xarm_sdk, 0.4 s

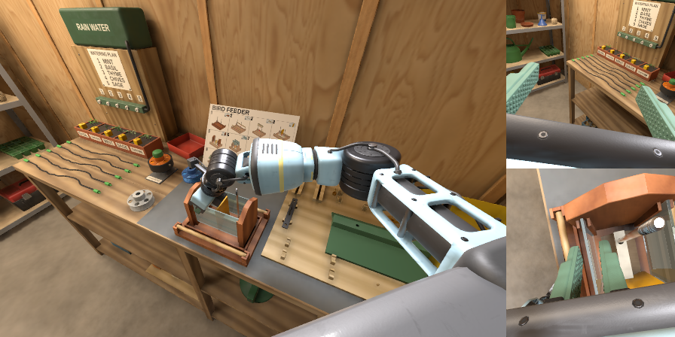R 535 16 124, 31 36 -88, 76 -65 1, 20. L 285 556 436, 98 19 -9, 17 -97 -16, 110. Base. Head -16 38. Camera 99 -24 592, 76 -22 -62, -28 -96 0
right.set_servo_cartesian([534.5, 16.2, 123.9, 179.7, -28.3, 49.8])
right.set_gripper_position(157)
left.set_servo_cartesian([285.1, 556.2, 435.7, -118.2, -79.2, -51.5])
left.set_gripper_position(850)
base.move(0.0, 0.0, 0.0)
head.move(-16.4, 38.0)

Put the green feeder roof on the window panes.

right.set_servo_cartesian([533.5, 14.4, 128.6, 179.7, -28.3, 49.8])
left.set_servo_cartesian([284.9, 556.1, 435.8, -118.2, -79.2, -51.5])
base.move(0.1, 0.1, 0.0)
